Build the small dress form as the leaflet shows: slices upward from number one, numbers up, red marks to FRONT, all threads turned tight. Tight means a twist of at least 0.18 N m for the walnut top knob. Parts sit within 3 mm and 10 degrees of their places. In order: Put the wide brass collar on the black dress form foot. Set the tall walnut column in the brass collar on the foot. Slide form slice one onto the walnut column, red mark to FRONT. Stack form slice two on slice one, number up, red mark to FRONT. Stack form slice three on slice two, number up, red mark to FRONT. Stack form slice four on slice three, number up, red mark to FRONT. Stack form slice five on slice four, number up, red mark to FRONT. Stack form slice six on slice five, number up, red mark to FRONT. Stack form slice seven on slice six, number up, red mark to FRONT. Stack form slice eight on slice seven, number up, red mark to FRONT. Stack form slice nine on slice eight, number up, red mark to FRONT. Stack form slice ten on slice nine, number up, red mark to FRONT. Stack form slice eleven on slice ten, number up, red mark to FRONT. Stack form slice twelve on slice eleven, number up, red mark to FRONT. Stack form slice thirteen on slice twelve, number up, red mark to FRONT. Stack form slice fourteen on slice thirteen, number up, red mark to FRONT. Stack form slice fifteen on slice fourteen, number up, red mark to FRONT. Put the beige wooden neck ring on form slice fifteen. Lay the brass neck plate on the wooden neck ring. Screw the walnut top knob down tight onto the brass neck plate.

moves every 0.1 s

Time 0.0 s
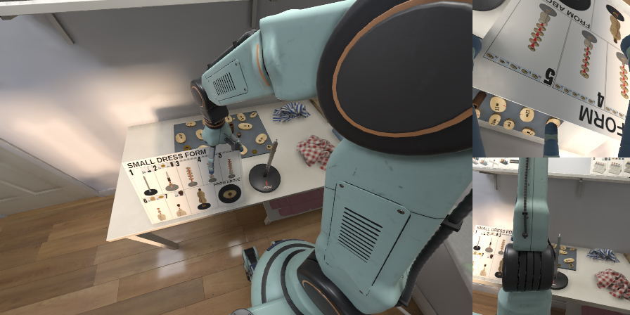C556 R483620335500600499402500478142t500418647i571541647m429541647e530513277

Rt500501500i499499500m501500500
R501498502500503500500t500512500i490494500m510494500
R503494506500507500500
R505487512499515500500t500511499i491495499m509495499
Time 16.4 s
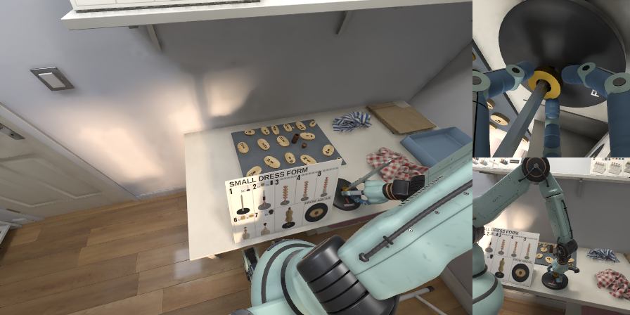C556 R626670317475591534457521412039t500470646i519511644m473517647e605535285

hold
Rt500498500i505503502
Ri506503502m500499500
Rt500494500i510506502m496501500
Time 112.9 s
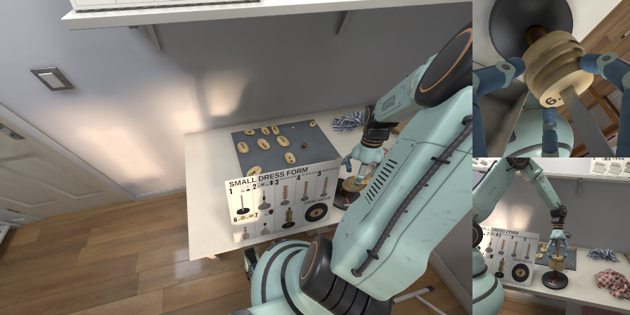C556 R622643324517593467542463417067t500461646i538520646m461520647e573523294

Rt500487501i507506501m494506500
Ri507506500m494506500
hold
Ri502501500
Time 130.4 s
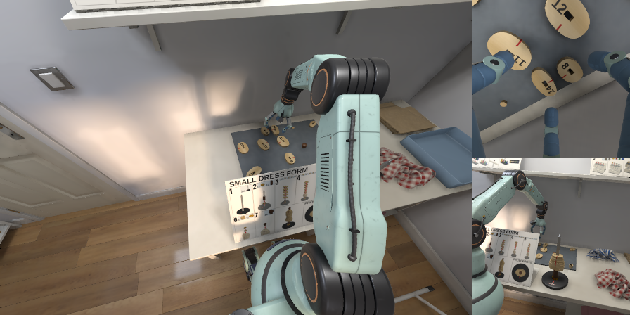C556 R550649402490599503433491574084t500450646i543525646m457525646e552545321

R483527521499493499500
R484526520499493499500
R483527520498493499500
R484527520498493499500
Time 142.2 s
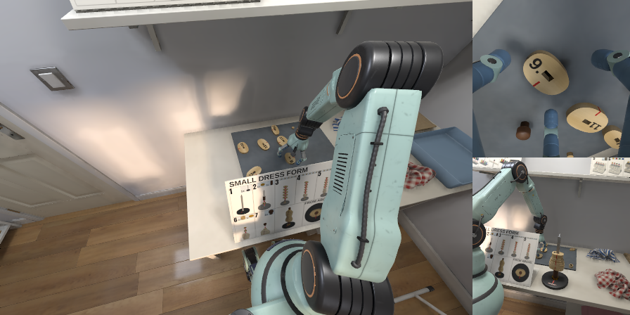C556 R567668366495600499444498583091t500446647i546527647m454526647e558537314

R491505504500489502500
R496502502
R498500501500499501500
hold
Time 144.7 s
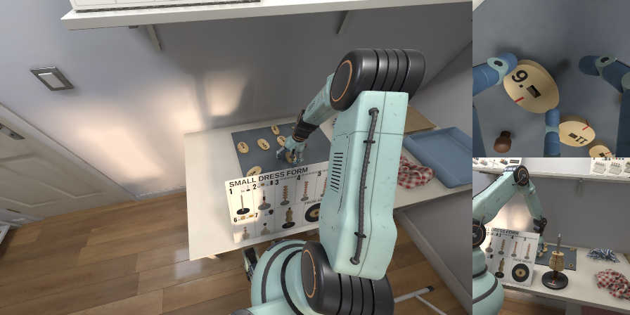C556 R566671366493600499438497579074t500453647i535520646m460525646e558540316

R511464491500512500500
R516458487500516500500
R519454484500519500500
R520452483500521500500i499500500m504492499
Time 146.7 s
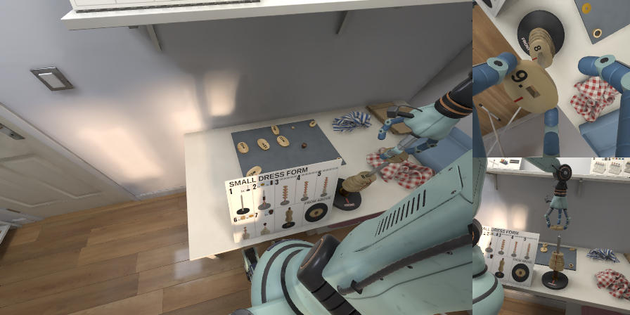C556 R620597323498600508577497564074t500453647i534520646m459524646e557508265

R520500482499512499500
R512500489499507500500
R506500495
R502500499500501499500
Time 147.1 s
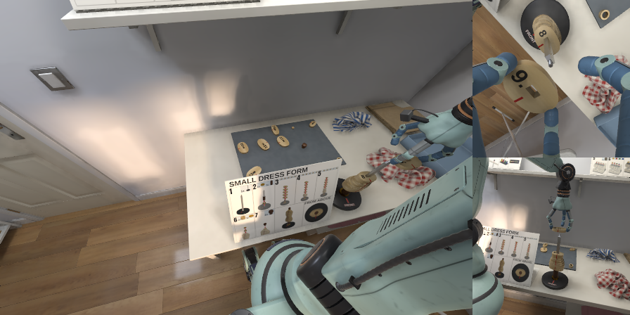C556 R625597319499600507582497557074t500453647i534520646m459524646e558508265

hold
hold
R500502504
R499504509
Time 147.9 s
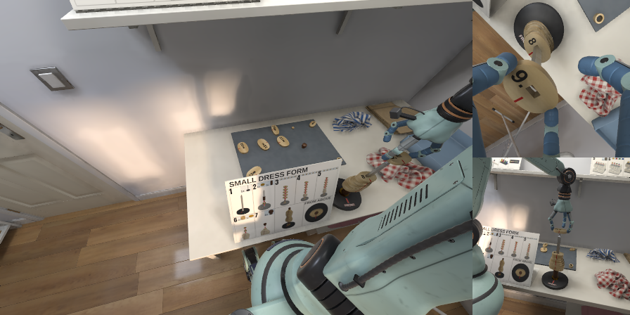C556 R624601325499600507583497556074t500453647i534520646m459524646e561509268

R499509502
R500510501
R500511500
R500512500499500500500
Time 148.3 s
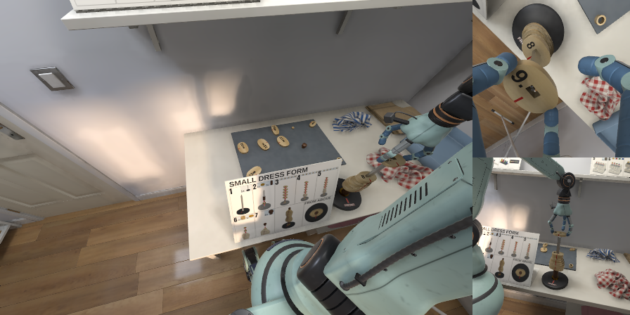C556 R624605325499600507583497556074t500453647i534520646m459524646e562509269

R500514501496500500500
R500517501492500499500
R500520502487500499500
R501521503484500498500
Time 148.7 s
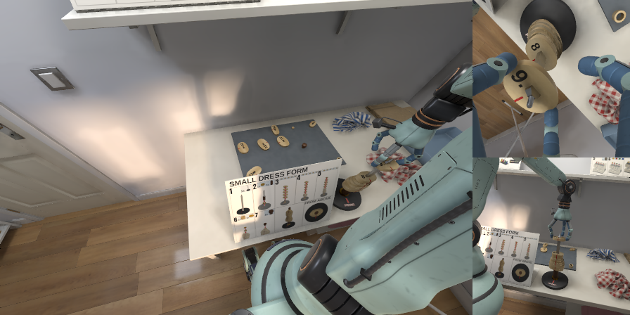C556 R624612325500600495583503556074t500453647i534520646m459524646e567512275

R501522503482500498500
R500523503482500498500
R500526502487500499500
R500530501492500500500
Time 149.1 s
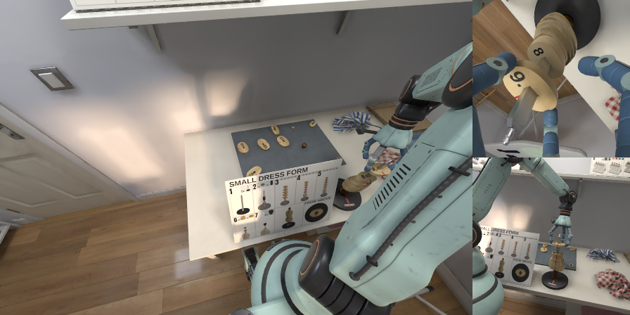C556 R624624325502595469583516554074t500452647i534520646m458523646e573519287

R501529500
R500525500501500500500
R500517500
R500510500t500505499m504496500
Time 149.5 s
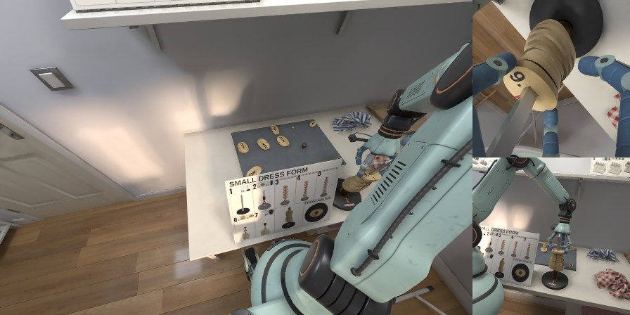C556 R624634326501595469583516553074t500452647i534520646m459523646e576523291

Rt500502500m501498500
Rt500499500i501501500m499500500
Rt500496500i503502500m497501500
Rt500495500i505503500m496502500
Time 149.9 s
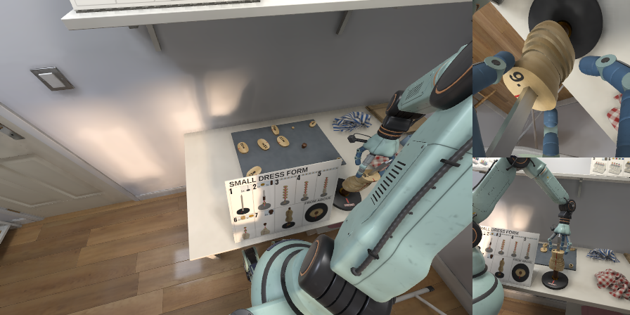C556 R624634326501595469583516553077t500450647i535520646m457524646e576523292

Rt500492500i512507501m493504500
Rt500496500m496503500
Rt500499500m498502500
hold
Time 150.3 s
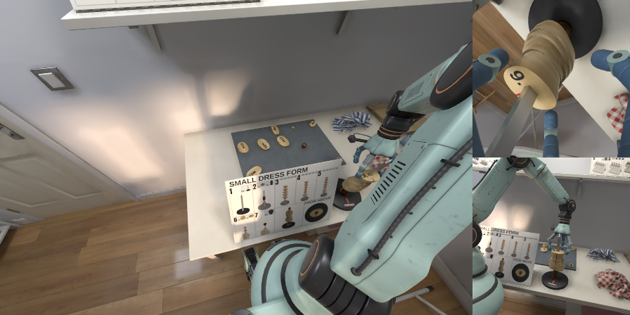C556 R624634326501595469583516553093t500445647i546527647m452527647e576523292

hold
R500498501
R500495502
R499490508501500500500
R497488516t500497500i503502500m498501500
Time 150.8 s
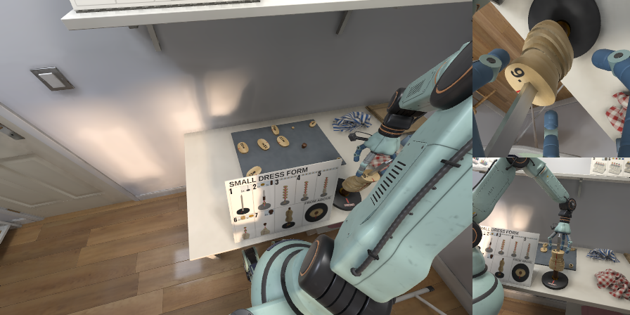C556 R624632327502595470583516553093t500445647i547527647m452527647e576522291

R491490523502500501500
R484495527502501501500
R472502527503502501500m499501500
R462509525503502501500
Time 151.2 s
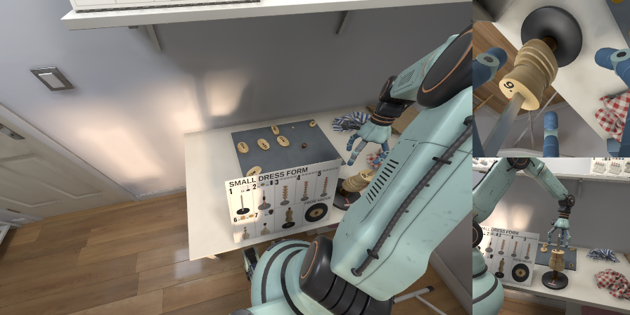C556 R619629337500596472583515553098t500442647i549529647m451528647e573524294

R454514523503502501500
R451517521503502501500
R449518520504503501500
R449518519504503501500
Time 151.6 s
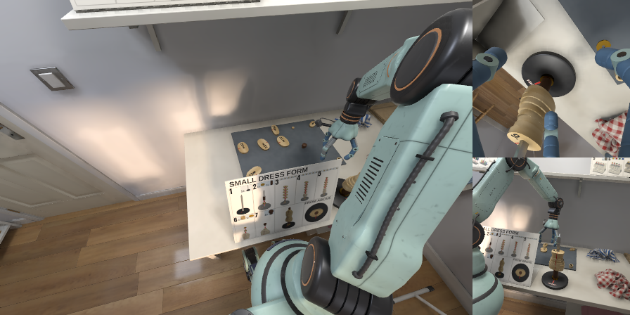C556 R599635347499597476585513551099t500442647i549529647m450529647e566524298

R449518520504502501500
R449518520503502502500
R449518520503503502500
R449518520504503501500
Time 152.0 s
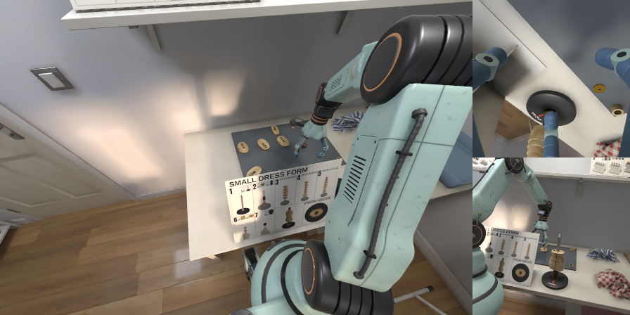C556 R574644356497598481587512548099t500442647i549529647m450529647e558527303

R449518520504503501500
R450518520503503501500
R450518520503503501500
R450518520504502501500
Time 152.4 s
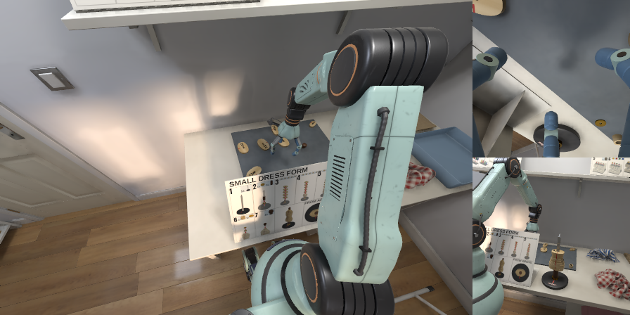C556 R551652365496599486589510544099t500442647i549529647m450529647e549532309

R450517520504502502500
R449517520504503502500
R449518519503503501500
R449518520503503501500
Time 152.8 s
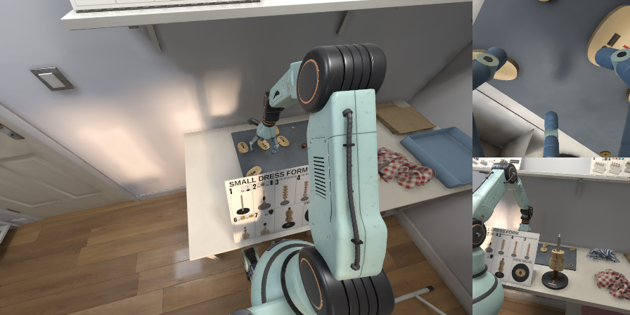C556 R529660374495599490591509541099t500442647i549529647m450529647e539539316

R451517520504503501500
R454516518504502501500
R459515516503502501500
R467512513503502501500
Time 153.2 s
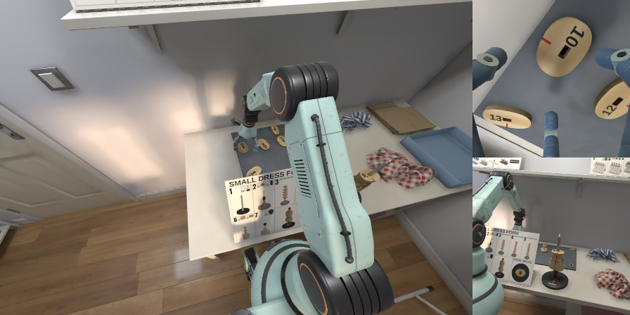C556 R509667382494600495592508538099t500442647i549529647m450529647e530548321

R479507508
R488504505502501500500
R495502502
hold
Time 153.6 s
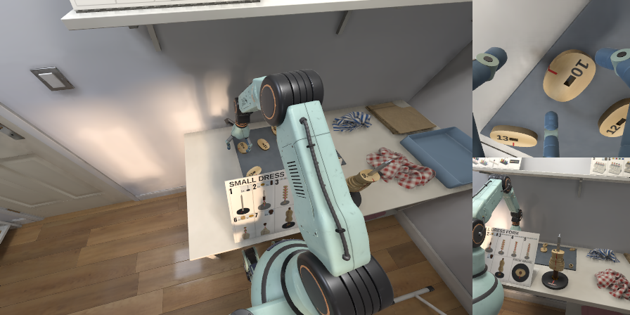C556 R502670385494600497593507537099t500442647i549529647m450529647e526552322

hold
hold
hold
R501502500
R502506499
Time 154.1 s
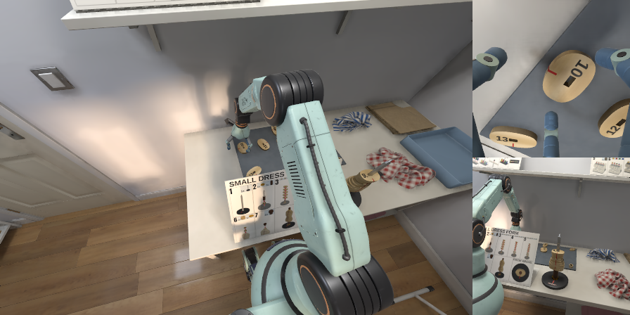C556 R502670385494600498593507537099t500442647i549529647m450529647e526552322

R502510499
R502512499
R501511499
R500510499t500507500i495497500m505497500
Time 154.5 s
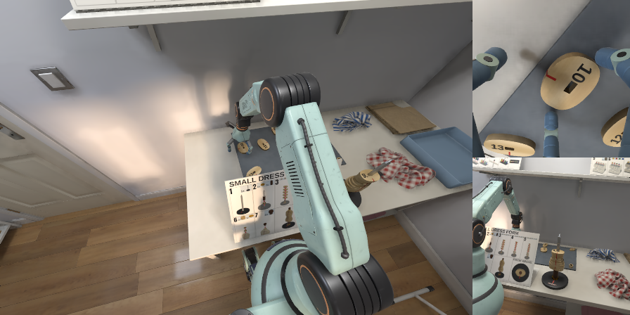C556 R503674384494600498593507537099t500442647i549529647m450529647e526554323

R500506500500499500500t500513500i490494500m510494500
R501503501i490494500m510494500
Ri501500500m500501500
R500501500t500504500i501502500m499502500
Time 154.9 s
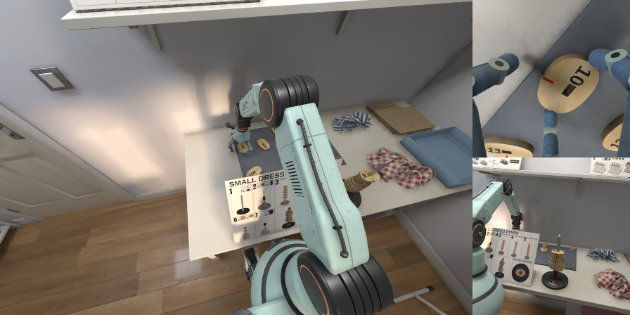C556 R503676384494600498592507538084t500455647i546525647m454525647e526555324

Rt500501500i494498500m506498500
Rt500502499i492496499m508496499
Rt500503499i491495499m509495499
hold
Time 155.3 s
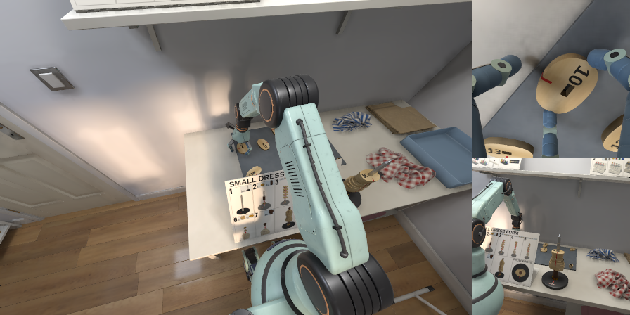C556 R503676384494600498592507538079t500458646i545523646m455523646e526555324

hold
Rm508498500
hold
R500497500
R502492499
R507485496500498500500
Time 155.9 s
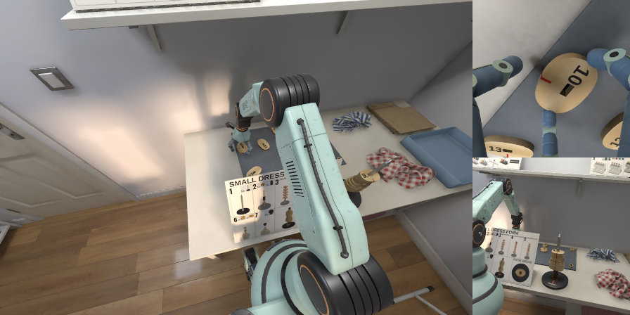C556 R504675384494600498592507538078t500459646i545523646m456523647e527554323

R513478493500496500500
R522473488500493500500
R531469483499491500500
R539466479499489500500
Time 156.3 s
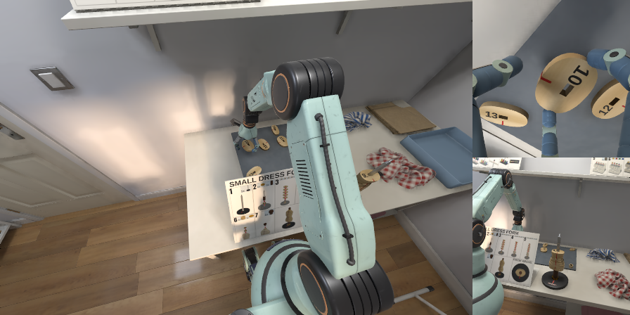C556 R513664379494600497588507546078t500459646i545523646m456523647e532543317

R542467478500488500500
R543466477500487500500
R543466477499487499500
R543466478499487499500
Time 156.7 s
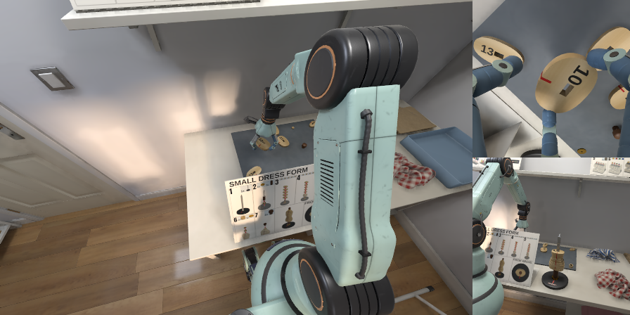C556 R531649369494600496578507562078t500459646i545523646m456523647e541529306

R542467478499487499500
R543467478499487499500
R543467478499488499500
R544466478499487499500
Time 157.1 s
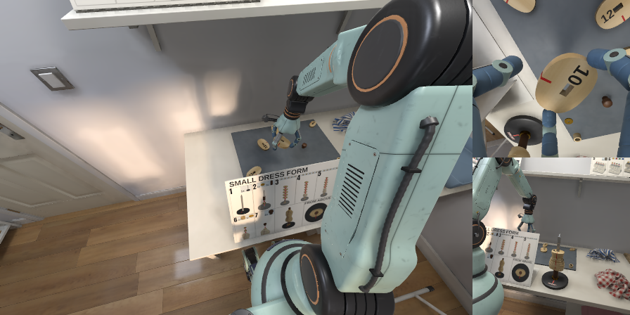C556 R550634360495600495565507576078t500459646i545523646m456523647e548519293

R544467478499487499500
R544466478499487499500
R544466478499488499500
R544466478499487499500
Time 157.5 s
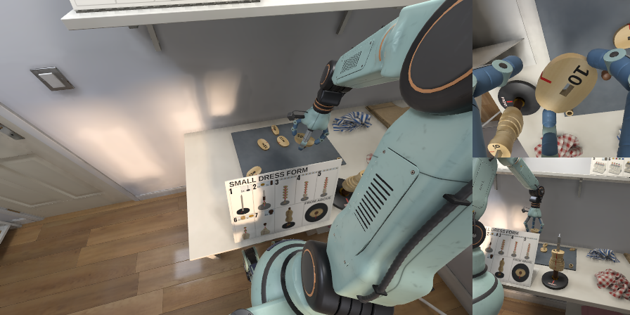C556 R568620350496600494549507587078t500459646i545523646m456523647e552513281

R544466479499487499500
R544466479500488499500
R545467479499487499500
R545471478499487499500
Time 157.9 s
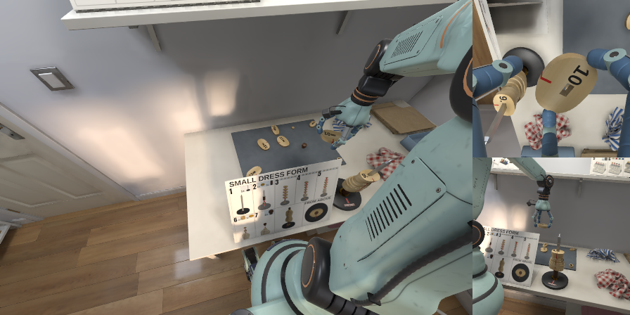C556 R587605341497600494532507595078t500459646i545523646m456523647e554509272

R545475479499487499500
R545483479499487499500
R546490479499487499500
R546496479499488500500
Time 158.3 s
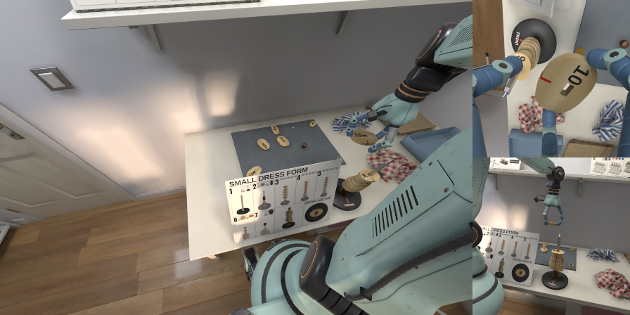C556 R607597331499600494513507599078t500459646i545523646m456523647e557509269

R546499479499488500500
R541500481500489499500
R535500484500490499500
R525500489499493499500
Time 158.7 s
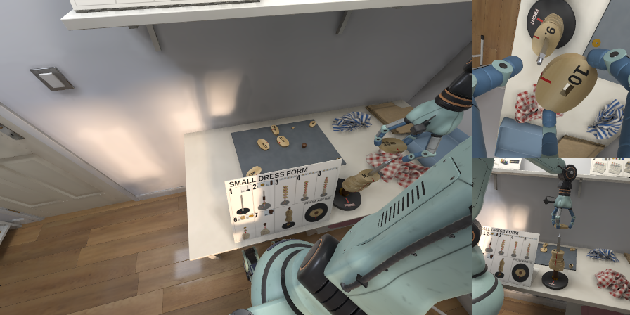C556 R624597323499600494496506600078t500459646i545523646m456523647e563510270

R516500493499496499500
R507500497
hold
hold
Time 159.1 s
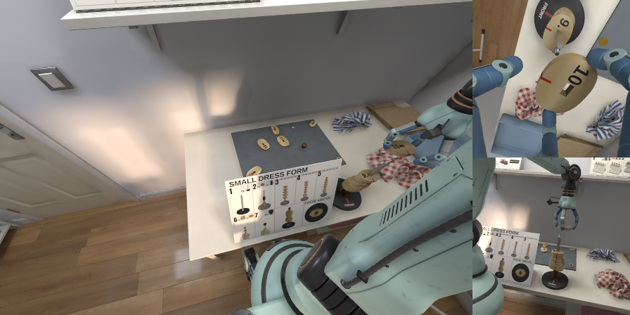C556 R629597321500600493492507599078t500459646i545523646m456523647e565510271

hold
R498502497
R496504493501500500500
R493505488502500500500
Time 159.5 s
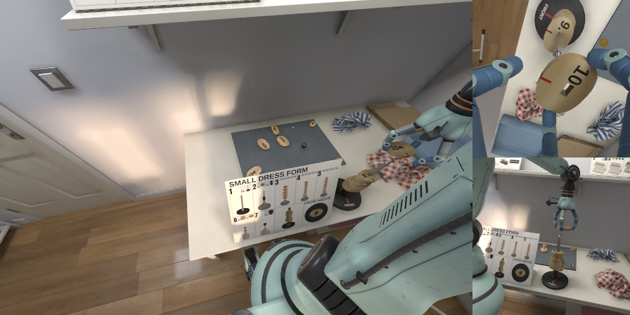C556 R628598320500600493492507599078t500459646i545523646m456523647e563510270

R491507485502500500500
R492508488
R495509493501500501500
R498509497
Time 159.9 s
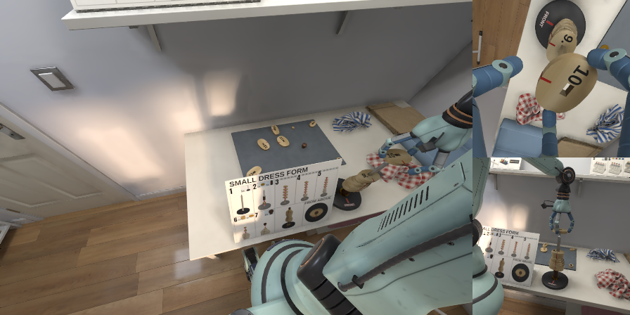C556 R625601315500600496492504600078t500459646i545523646m456523647e560508267

R500509499
R500511500
R500512500
R500513500502500500500
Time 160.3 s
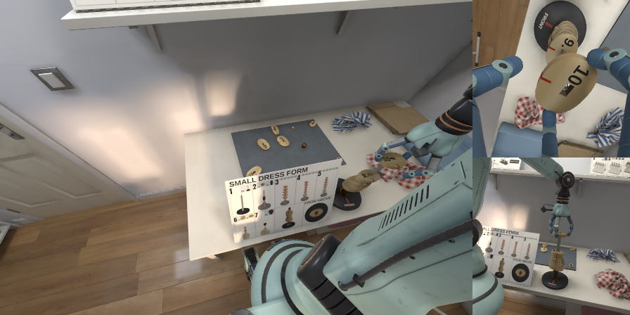C556 R624606315500600496492504600078t500459646i545523646m456523647e561509268

R500515499505500500500
R500518498511500501500
R500520498515500502500
R500521498518500502500
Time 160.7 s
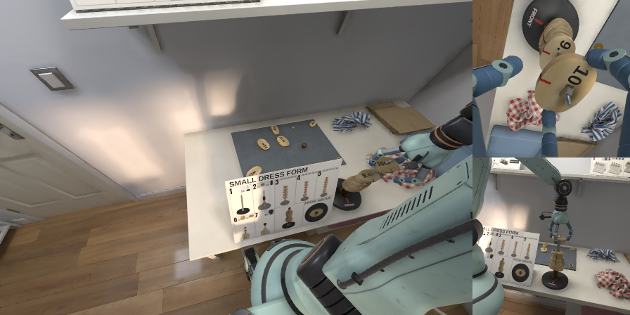C556 R624614314498599510492490599078t500459646i544522646m455522647e562509266

R500522499518500501500
R500524499516500501500
R501525499513500501500
R501525499
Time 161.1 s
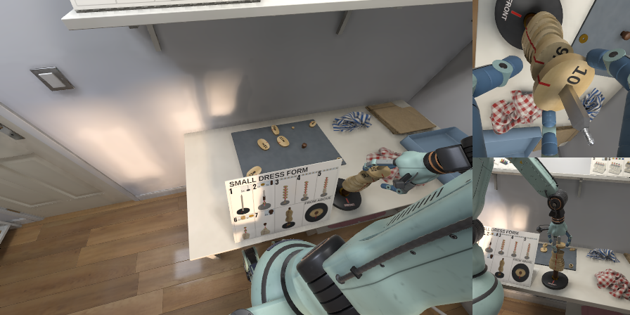C556 R625622315497595532493468595077t500459646i544522646m456522647e566509266

R500523500501500499500
R500516500
R500509500
Rt500496501i496501500m504501500
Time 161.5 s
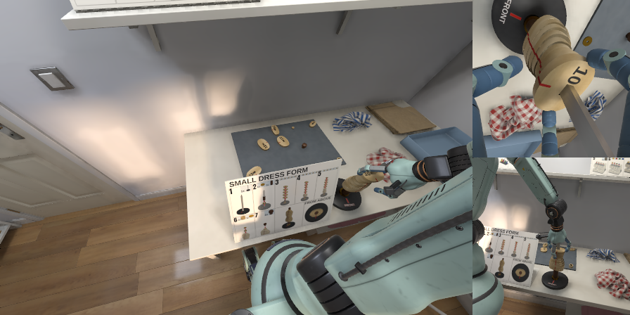C556 R625631314497594534493466594077t500459646i544522646m456522647e570511268

R500501500t500488501i502505501m498504500
Rt500484500i506507500m494507500
Rt500487500i506506500m493507500
Ri505504500
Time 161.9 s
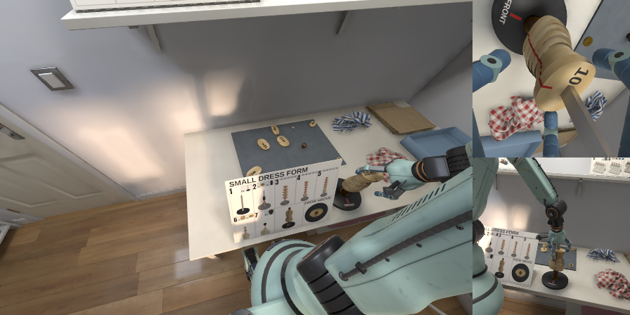C556 R625631314497594534493466594096t500444647i549528647m451528647e570511268

Rt500497500m498502500
hold
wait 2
R500497499m500499500
R500494497
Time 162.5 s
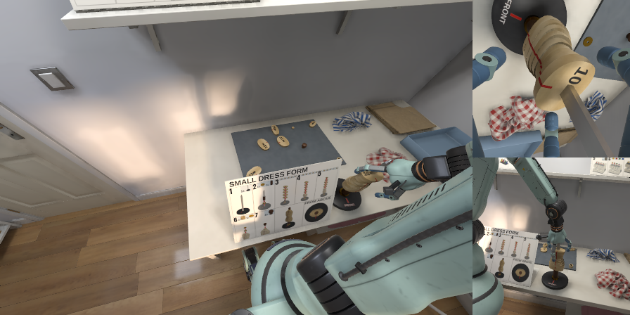C556 R625631314497594534493466594102t500441647i551530647m449530647e569510268

R500491491499500501500
R501490483
R502488476498500501500
R501488475498500502500t500506500i496497500m505497500
